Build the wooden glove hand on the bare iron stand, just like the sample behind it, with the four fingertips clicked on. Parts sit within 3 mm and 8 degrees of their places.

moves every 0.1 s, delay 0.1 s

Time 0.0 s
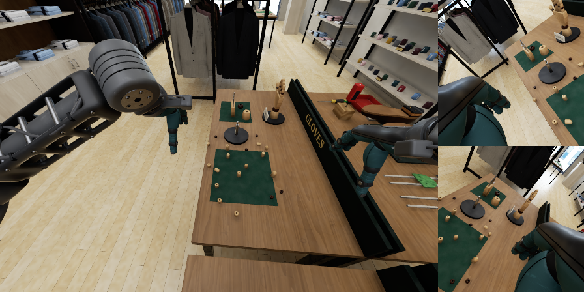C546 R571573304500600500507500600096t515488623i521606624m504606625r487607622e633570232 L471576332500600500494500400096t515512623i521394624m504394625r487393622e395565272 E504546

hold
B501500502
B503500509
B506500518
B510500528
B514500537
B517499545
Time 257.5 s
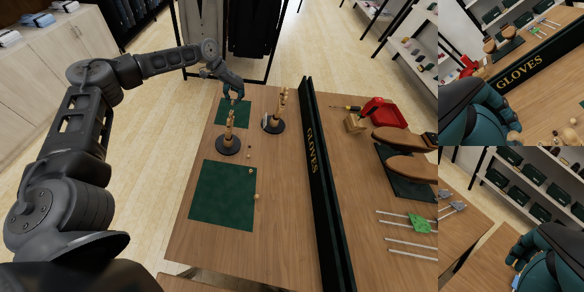C556 R622599179500600501600500493056t515511624i524582625m506582625r490541566e557551098 L516621391502600499401502515009t515466624i524442625m507442625r490458556e422567344 E553556

L501509500
L500506500
hold
hold
hold
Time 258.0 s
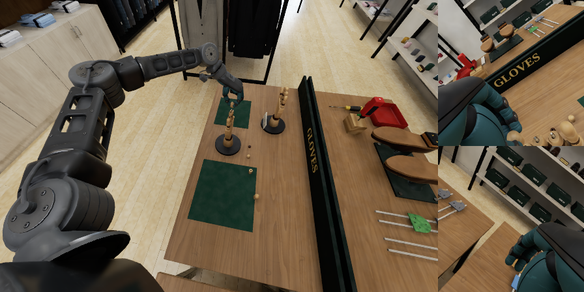C556 R622599179500600500600500493056t515511624i524582625m506582625r490541566e557551098 L516625391502600499401502516009t515466624i524442625m507442625r490458556e422567344 E553556

L500504501500503500500
L500508501500505500500
L500510500500504500500
L500510500500502501500e505500501
L500511500e504499501
L501509500
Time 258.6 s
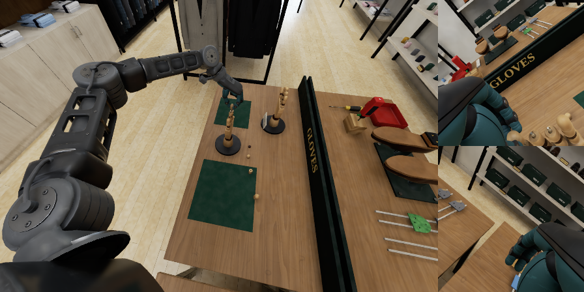C556 R622599179500600500600500493056t515511624i524582625m506582625r490541566e557551098 L515629391501600499402502521009t515466624i524442625m507442625r490458556e424568344 E553556

L500506500
hold
L499502500
hold
L499503500500500500500t502479492i498511496m499510495r500499500
L499505499t503476491i498512496m499512495
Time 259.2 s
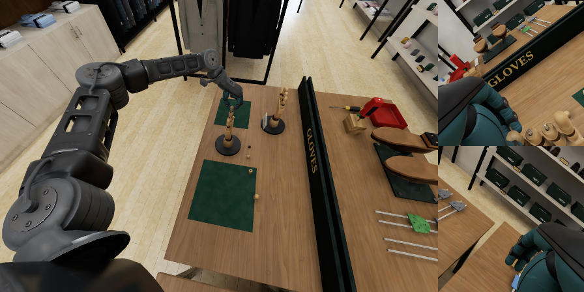C556 R622600179500600500600500493056t515511624i524582625m506582625r490541566e557551098 L516631392501600499402501521009t515466624i524442625m507442625r490458556e425569344 E553556

L499507498t503476490i497513495
L499508498
L498509498m499512494
L498511498499500501500
L498510498
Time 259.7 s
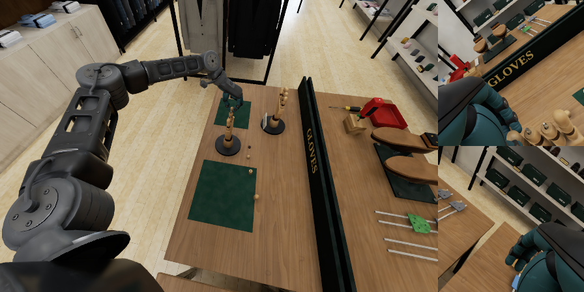C556 R622600179500600501600500493056t515511624i524582625m506582625r490541566e557551098 L516632391502600500402502521008t515465624i524442625m507442625r490457556e424569344 E553556

hold
hold
L498505497
L498501498
L499497499
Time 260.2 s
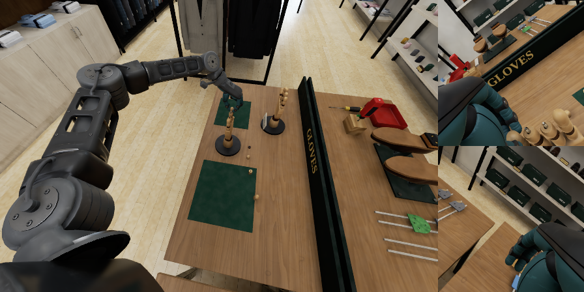C556 R622600179500600501600500493056t515511624i524582625m506582625r490541566e557551098 L516633391502600499402502521008t515466624i523443625m507442625r490457556e425570344 E553556

L500495500
hold
L500496501
hold
hold
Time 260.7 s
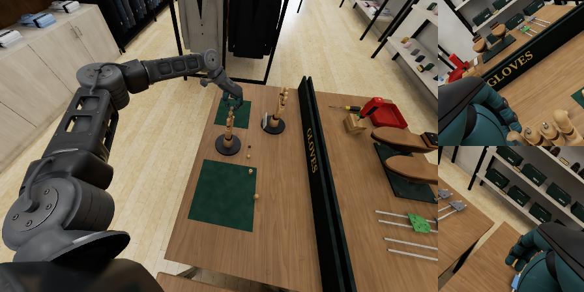C556 R622599179500600500600500493056t515511624i524582625m506582625r490541566e557551098 L516631391501600499402501521008t515466624i523443625m507442625r490457556e425569344 E553556

hold
L501502500t502481493i498509496m499509496
L501504500t501494498i499503499m500503499
L500504500t500501500i500499500m500499500
Lt500503500i500497500m500497500
Lt500505500i500495500m500495500
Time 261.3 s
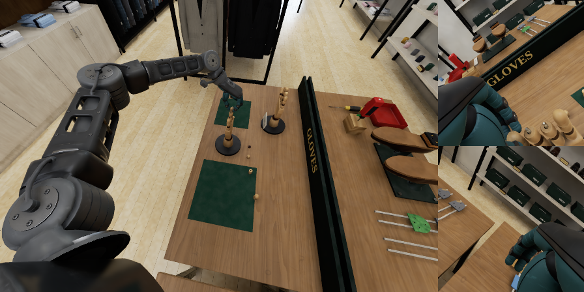C556 R622599179500600500600500493056t515511624i524582625m506582625r490541566e557551098 L516632391501600499402501521012t516468624i523441625m507441625r490457556e425569344 E553556

Lt500508500i500490500m500491500r500502504
Lt500506500i500492500m500492500r500501505
Lt500503500i500496500m500495500r500501506
Lm500499500r500501506
L500494500
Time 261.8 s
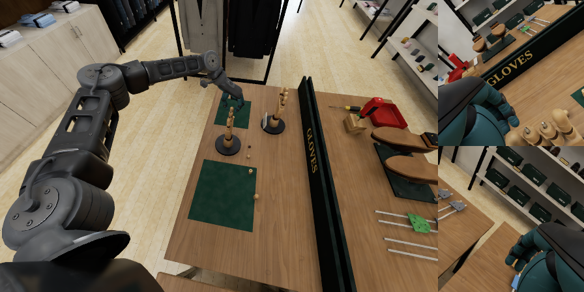C556 R622599179500600500600500493056t515511624i524582625m506582625r490541566e557551098 L516633391501600499402501521028t515475624i523432625m506432625r490458561e425570344 E553556

L500483500500499500500r500501503
L505475494500496500500
L513475484500491500500r500500501
L522489474500487500500e493492498
L528510468500484500500e497494499
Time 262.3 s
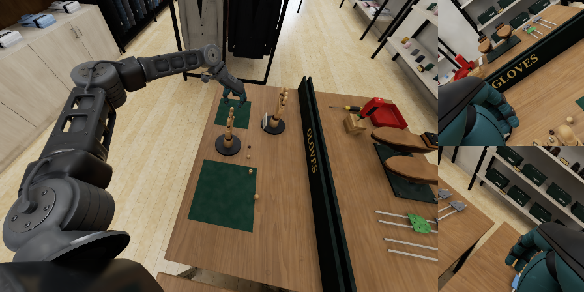C556 R622600179500600501600500493056t515511624i524582625m506582625r490541566e557551098 L518624389501600499401501515028t515475624i523432625m506432625r490460566e423567344 E553556

L528527467500482500500
L526534469500481500500
L523537474500480500500
L521539477500480500500
L518541479500480500500
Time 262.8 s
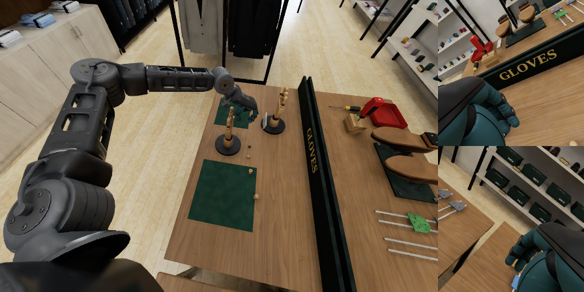C556 R622599179500600500600500493056t515511624i524582625m506582625r490541566e557551098 L531636374500600500401500484028t515475624i523432625m506432625r490460566e424566344 E553556

L516543481500480500500
L514547484500480500500
L512550487500481500500e528515502
L509550491500483500500e528518501
L507545494501485499500
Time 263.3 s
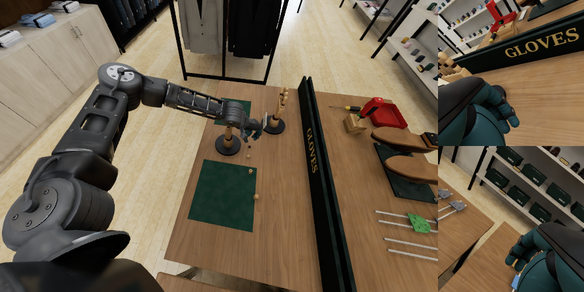C556 R622599179500600500600500493056t515511624i524582625m506582625r490541566e557551098 L539659364500600500412500452028t515475624i523432625m506432625r490460566e436571346 E553556

L504538497501488499500
L502529498500492500500
L500520500500496500500
L500513501
L500508500
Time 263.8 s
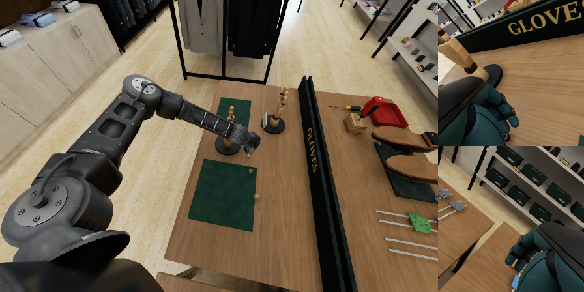C556 R623598179500600500600500493056t515511624i524582625m506582625r490541566e557551098 L541676362500600500422500437028t515475624i523432625m506432625r490460566e445579345 E553556

L500504500
hold
hold
hold
L500509498
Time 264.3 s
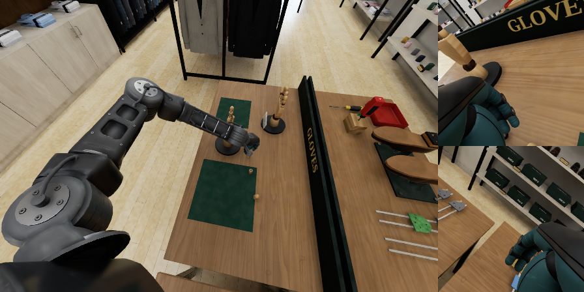C556 R622599179500600500600500493056t515511624i524582625m506582625r490541566e557551098 L541678362500600500422500437028t515475624i523432625m506432625r490460566e445580345 E553556

L500519496
L500525496
L500524498t500496500i500505500m500504500e510510497
L500519500
L500513500t500496500i500505500m500505500
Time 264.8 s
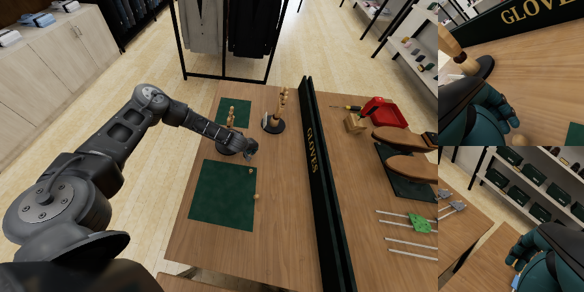C556 R622599179500600500600500493056t515511624i524582625m506582625r490541566e557551098 L541688361500600500422500437024t515473624i523435625m506434625r490460566e448585344 E553556

L499507500t499496500i500505500m500505500
L500502500i500505500m500505500
Lt500497500i500505500m500505500
Lt500496500i500505500m500505500
Lt500501500i500506500m500505500
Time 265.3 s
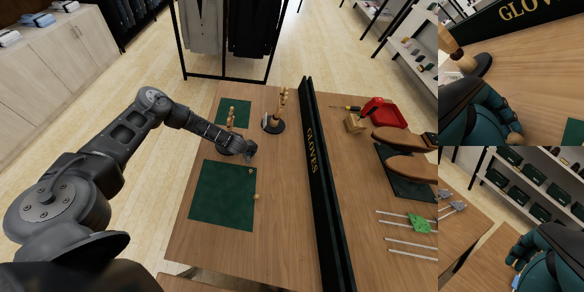C556 R622599179500600500600500493056t515511624i524582625m506582625r490541566e557551098 L541691361500600500422500437013t515469624i524442626m507441625r490460566e449587343 E553556

Lt500497499i500502499m500501499
Lt501489497i499504498m499504498r500500498
Lt502480494i498505497m499505497r500500497
Lt502481494i498507497m499507497
Lt502482494i498510497m500509496r500500497
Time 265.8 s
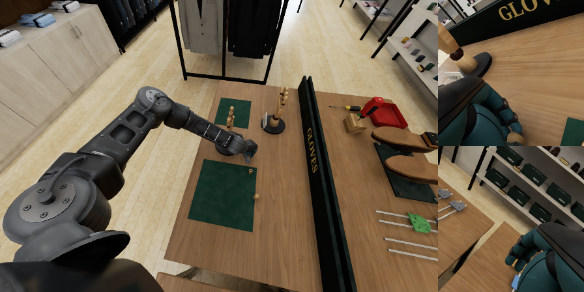C556 R622599179500600500600500493056t515511624i524582625m506582625r490541566e557551098 L540691361500600500422500437009t515467624i523443625m506442625r490460564e449587344 E553556

L500498500i498511496r500500497
L500489500499501500500
L499478501500503500500i498510496r500500497
L498466502500506500500
L496458503500510500500
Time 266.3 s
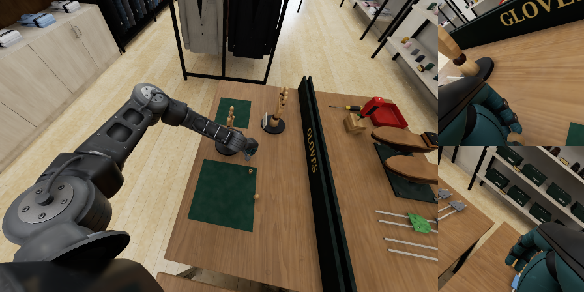C556 R622599179500600500600500493056t515511624i524582625m506582625r490541566e557551098 L540685361500600500421500439009t515467624i523444625m506442625r490460559e448584344 E553556

L494450504500514500500r500499498e477468504
L491446506500517500500e475465503
L488446508500518500500e469473501
L485448509500519500500r500499499
L483449510500520500500
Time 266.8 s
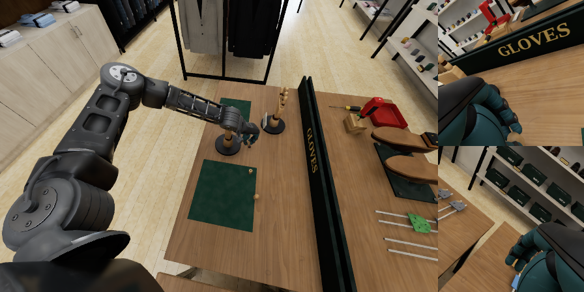C556 R622599179500600501600500493056t515511624i524582625m506582625r490541566e557551098 L536659364501600500408501462009t515467624i523444625m506443625r490459557e435570346 E553556

L483451512500520500500
L482452513500520500500
L480453513500520499500
L477453515500520499500
L474454517500519500500
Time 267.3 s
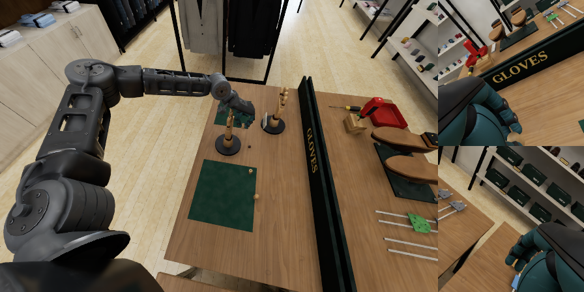C556 R622599179500600501600500493056t515511624i524582625m506582625r490541566e557551098 L527634371502600500400502495009t515467624i523444625m506443625r490458556e421566343 E553556

L472456519500518500500
L471463520500516500500
L476484517500512500500
L483505512500509500500
L492516506
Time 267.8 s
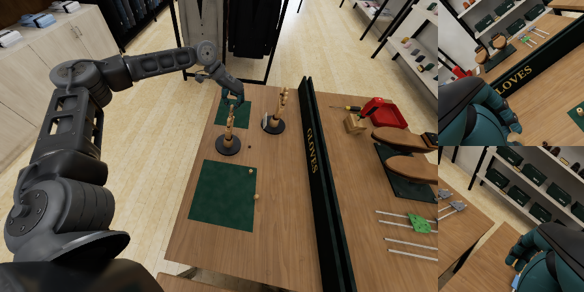C556 R622599179500600501600500493056t515511624i524582625m506582625r490541566e557551098 L514618380503600500403503522009t515467624i523444625m506443625r490458556e414566341 E553556

L497514502500502501500
L500511500e502498500
L500510500
hold
L500503500
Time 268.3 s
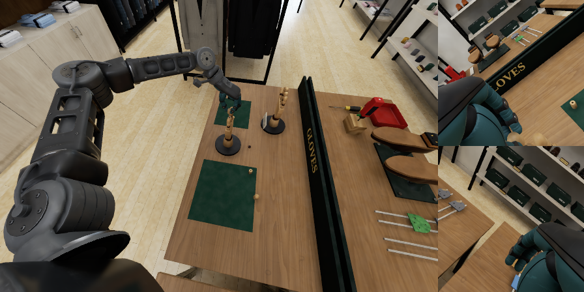C556 R622599179500600500600500493056t515511624i524582625m506582625r490541566e557551098 L512625381502600500403502525009t515467624i523444625m506443625r490458556e415566342 E553556

hold
hold
L502503500
L503506500499499500500
L503509500
L501511501
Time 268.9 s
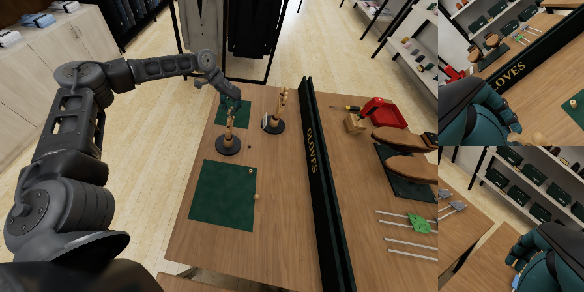C556 R622599179500600500600500493056t515511624i524582625m506582625r490541566e557551098 L513626381502600499403502525009t515467624i523444625m506443625r490458556e416567342 E553556

L500511501
L500510500
L500506500
hold
hold
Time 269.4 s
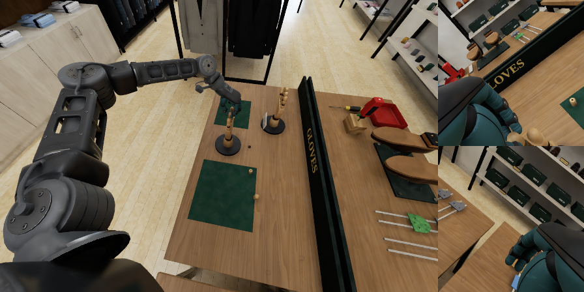C556 R622599179500600500600500493056t515511624i524582625m506582625r490541566e557551098 L513630381503600499403503524009t515467624i523444625m507443625r490458556e416568342 E553556

hold
L499505498t502477491i498512495m499511494r500499499
L499507498501500500500t502476491m499512494
L498509498
L498510498
L498512498500500500500
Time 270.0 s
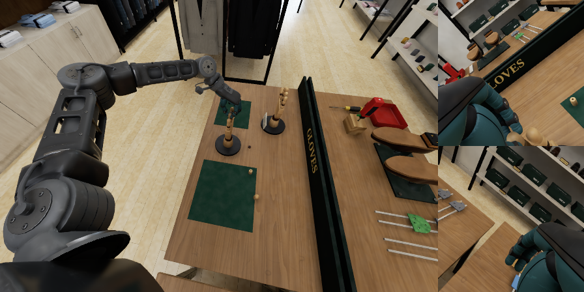C556 R622599179500600501600500493056t515511624i524582625m506582625r490541566e557551098 L513631381503600500403503524008t515466624i524444625m506443625r490457556e416568342 E553556

L498512499
L498510499
L498509499
L499505499
L499501500
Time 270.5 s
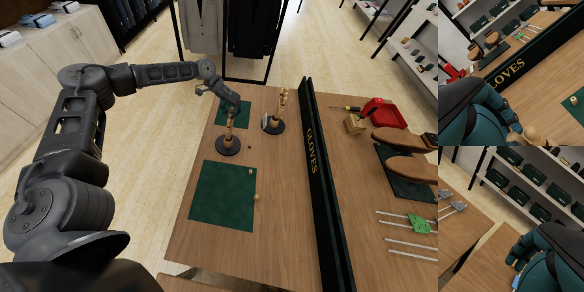C556 R622600179500600501600500493056t515511624i524582625m506582625r490541566e557551098 L513632381504600500403504524008t515466624i524444625m506443625r490457555e416568342 E553556

L500497500
L500495500
hold
hold
L500498500
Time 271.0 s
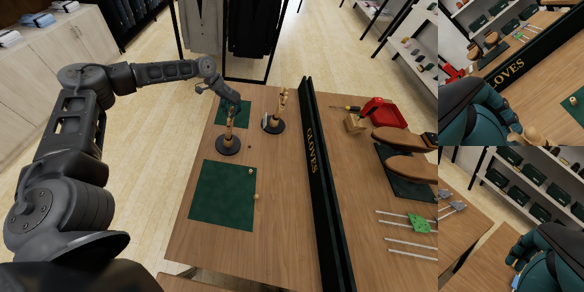C556 R622599179500600500600500493056t515511624i524582625m506582625r490541566e557551098 L513631381503600500403503524008t515466624i524444625m506442625r490457555e416568342 E553556

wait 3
L500501501t503478492i497510496m499512494
L500503501t501490497i499505499m500505498
L500503500t500501500i500499500m500499500
Lt500503500i500498500m500497500
L500500500t500504500i500496500m500496500
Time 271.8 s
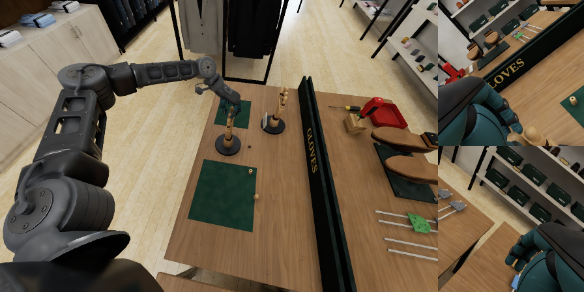C556 R622599179500600500600500493056t515511624i524582625m506582625r490541566e557551098 L513632381503600500403503524010t515467624i524443626m506442626r490457555e416568342 E553556

Lt500508500i500489500m500490500r500501503
Lm500492500r500501505
Lt500503500m500495500r500501505
Li500498500r500501505
L500495500r500501505
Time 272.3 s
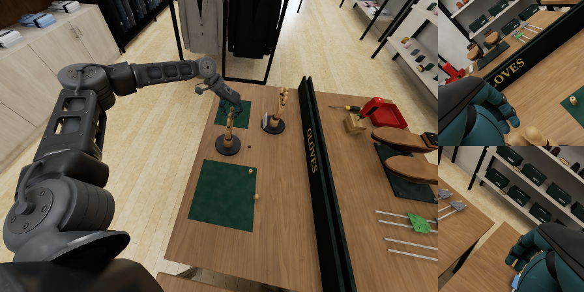C556 R622599179500600500600500493056t515511624i524582625m506582625r490541566e557551098 L513632381503600500403503524028t514475624i524432626m506432626r490458560e416568342 E553556

L500488500r500501504
L500488500r500501503
hold
hold
L500500500
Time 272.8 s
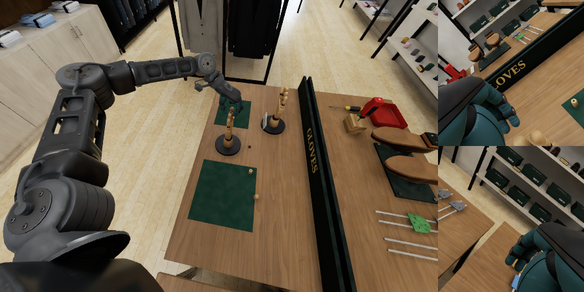C556 R622599179500600500600500493056t515511624i524582625m506582625r490541566e557551098 L513628381503600500403503524028t515474624i524432626m506432626r490460566e415568342 E553556

Lt500502501i499497501m500502499
Lt500511502i498486502m499512491
Lt500524501i495474501m499524472
Lt501532499i495469498m500521459
Lt501527497i494477496m501509465
Li495488497m501501478
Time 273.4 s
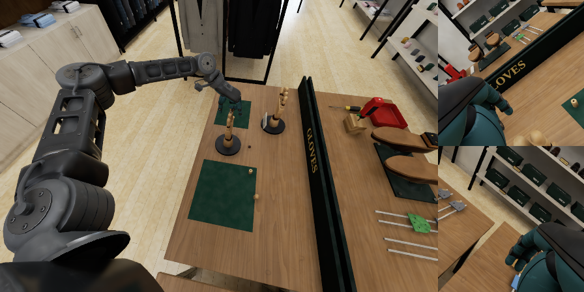C556 R622599179500600500600500493056t515511624i524582625m506582625r490541566e557551098 L513628381503600500403503524059t515503626i519401626m505457590r490460566e415568342 E553556

Lm500500490
Lm500501495
Lt500498500i500504501
L500501507499497500500t500489501i500517501
L501503516499493500500t500485501i500517501
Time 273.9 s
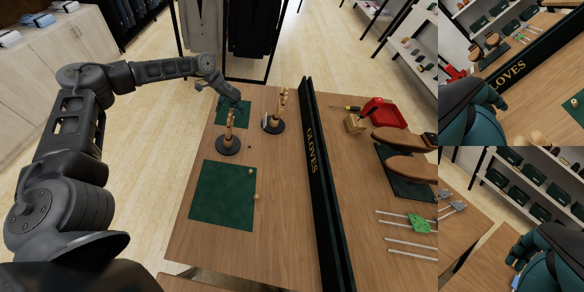C556 R622599179500600500600500493056t515511624i524582625m506582625r490541566e557551098 L513628381503600500403503524068t515510623i515397624m506456574r490460566e415568342 E553556

L501506526498488500500t500486500i500513500
L502507531497485500500t500487500i500513500e513498503
L501507534496482500500t500486500i500514500e514496503
L502506533496481499500t500485500i500512500
L501507532496481499500t500488500
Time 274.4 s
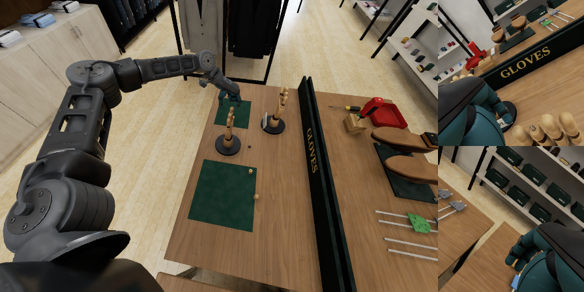C556 R622599179500600500600500493056t515511624i524582625m506582625r490541566e557551098 L514631395503600495400503500033t515487624i515423625m506457574r490460566e421567343 E553556

L501507530496481500500t500491500i500504500
L501507529497480500500t500499500i500504500
L501507530497480500500t500498500
L501507530496481500500t500498500i500503500
L502507531496481500500t499500500i499500500
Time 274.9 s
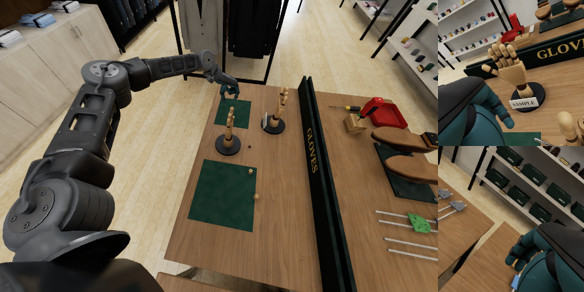C556 R622599179500600500600500493056t515511624i524582625m506582625r490541566e557551098 L514635410506599490406503466020t515478624i515430625m506457574r490460566e428568345 E553556

L502507532497481499500t500494499i500506499
L501508533497482500500t500499500i500501500
L501507529497486500500t501494499i501506499m500500499
L502505524498490500500t500501501i500498501m500499500
L500504515500494500500m500500501
